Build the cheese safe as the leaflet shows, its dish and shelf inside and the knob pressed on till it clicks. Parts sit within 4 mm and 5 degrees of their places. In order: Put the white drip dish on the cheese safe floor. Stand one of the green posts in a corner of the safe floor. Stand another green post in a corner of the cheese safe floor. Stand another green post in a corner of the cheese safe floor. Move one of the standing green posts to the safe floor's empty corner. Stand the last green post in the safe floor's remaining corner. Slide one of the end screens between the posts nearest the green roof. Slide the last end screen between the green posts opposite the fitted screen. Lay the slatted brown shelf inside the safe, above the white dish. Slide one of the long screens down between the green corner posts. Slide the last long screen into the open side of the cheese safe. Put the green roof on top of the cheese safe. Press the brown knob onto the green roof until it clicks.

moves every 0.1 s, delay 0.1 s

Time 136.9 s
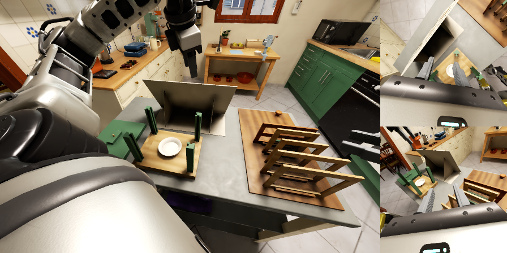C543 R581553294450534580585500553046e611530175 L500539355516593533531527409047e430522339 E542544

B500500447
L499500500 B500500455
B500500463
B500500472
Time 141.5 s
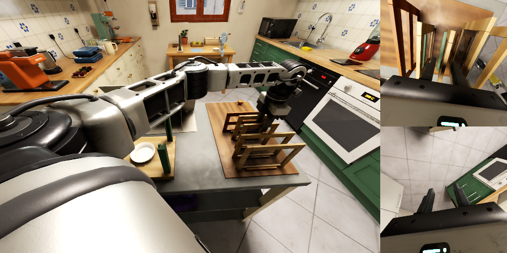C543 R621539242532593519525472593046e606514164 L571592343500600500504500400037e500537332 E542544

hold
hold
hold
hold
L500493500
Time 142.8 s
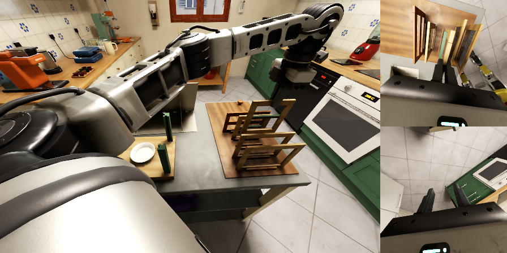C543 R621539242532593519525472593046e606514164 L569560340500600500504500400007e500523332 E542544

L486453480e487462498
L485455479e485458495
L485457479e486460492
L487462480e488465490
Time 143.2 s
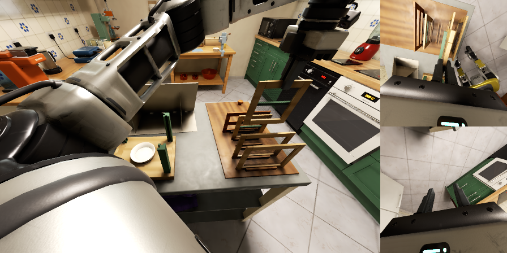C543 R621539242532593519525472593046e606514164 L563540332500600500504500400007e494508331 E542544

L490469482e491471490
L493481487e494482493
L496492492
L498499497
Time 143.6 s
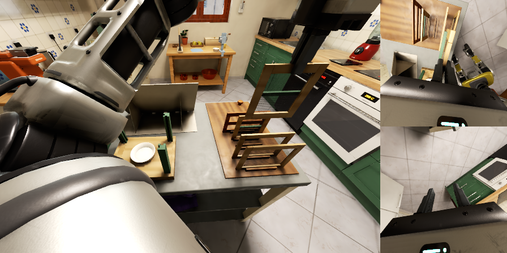C543 R621539242532593519525472593046e606514164 L559529325500600500504500400007e490495327 E542544

hold
hold
E498500
E482501
E453502
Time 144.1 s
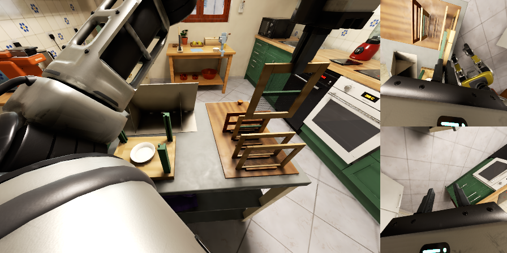C543 R621539242532593519525472593046e606514164 L558529325500600500504500400007e489495327 E542544

E419503
E390503
E374504
E375504
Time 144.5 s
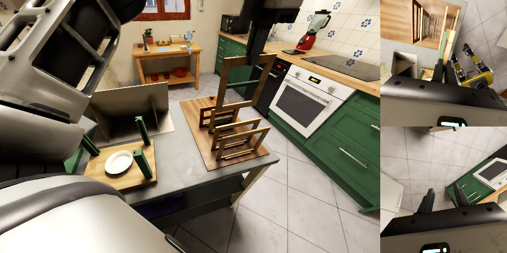C544 R613539277526593527498472596046e620514197 L530529338500600500532500405007e463495321 E526545

E393504
E425502
hold
hold
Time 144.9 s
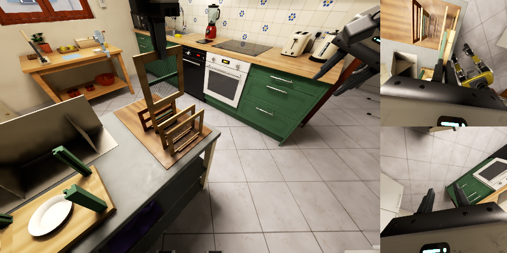C545 R579539325510593536453472584046e621513258 L476529341500600500572500431007e425495295 E498546

hold
hold
hold
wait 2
B500500503
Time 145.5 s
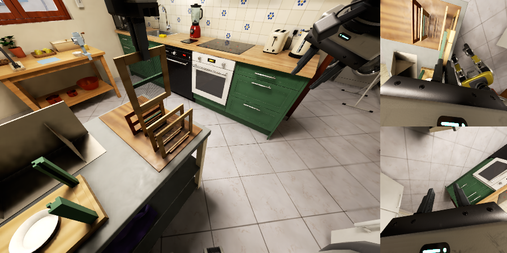C545 R573539330508593537448472581046e620513265 L470529340500600500576500435007e421495291 E495546

B500500510
B500500520
B500500530
R499500500 L499500500 B500500540
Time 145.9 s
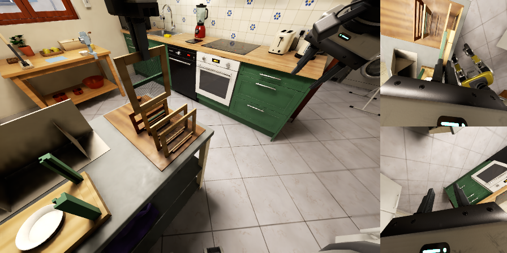C545 R573539330508593537448472581046e620513264 L470529340500600500576500435007e422495291 E495546

R499500501 B500500550
L499500500 B500500558
R499500500 B500500565
L499499499 B500500570
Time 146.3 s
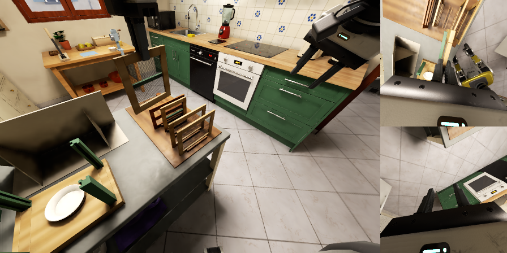C545 R573539330508593537448472581046e620513263 L469529340500600500576500435007e423495292 E495546

R499500500 L499499499 B500500575
L499499500500499500500 B500500578
L500500500 B500500579
B500500579
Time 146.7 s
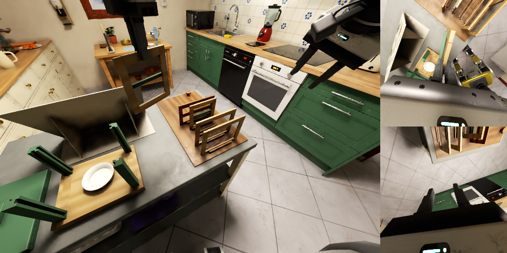C545 R572539330508593537448472581046e621513262 L469528340500600500577500436007e423495293 E495546

B500500578
B500500575
B500500571
B500500565
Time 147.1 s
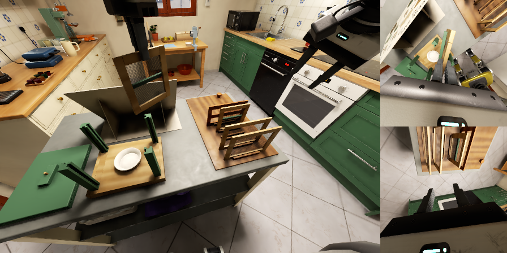C545 R572539330508593537449472581046e621513263 L469529339500600500577500436007e423495292 E495546

B500500558
B500500550
R501499499 B500500541
B500500532
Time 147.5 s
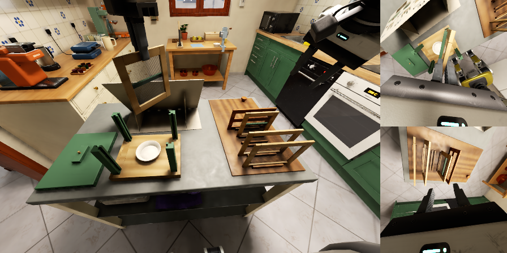C545 R572539330508593537448472581046e620513264 L469529339500600500577500436007e422495292 E495546

L501500500 B500500522
R501501500 B500500511
R502501500 L502500500500501501500
hold
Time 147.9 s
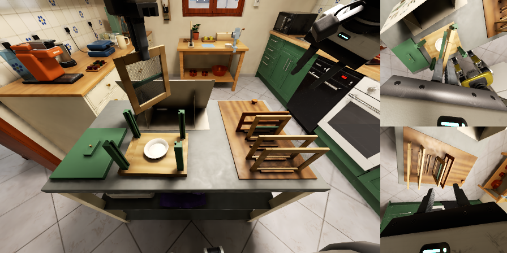C545 R573539330508593537448472581046e620513266 L469529339500600500577500436007e421495290 E495546

L501499500500500500500
hold
hold
hold
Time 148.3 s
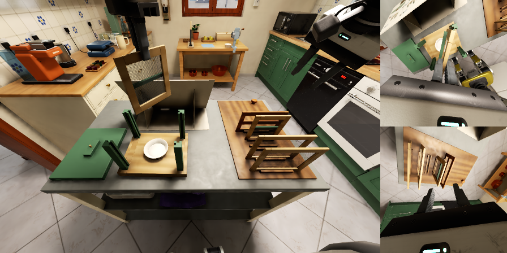C545 R573539330508593537448472581046e620513265 L470529339500600500576500436007e421495291 E495546

L499500500500501500500
L494501500501504500500
L486503499502509499500
L476507498503516499500
L468510498503523498500
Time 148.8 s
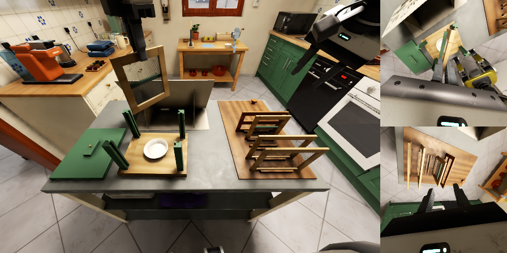C545 R573539330508593537448472581046e619513265 L467529339500600501572501431007e418495290 E495546

L466512498504527498500
L468512498505529498500
L471511497505530499500
L473510497504530499500
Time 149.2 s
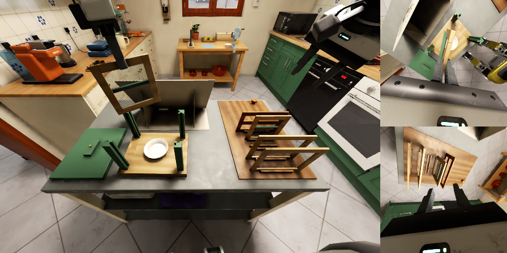C545 R573539330508593537448472581046e620513265 L453534339505600507541504409007e403501285 E495546

L476508498504529499500
L478508498504529498500
L479507497504530498500
L480506497505530498500e483510487
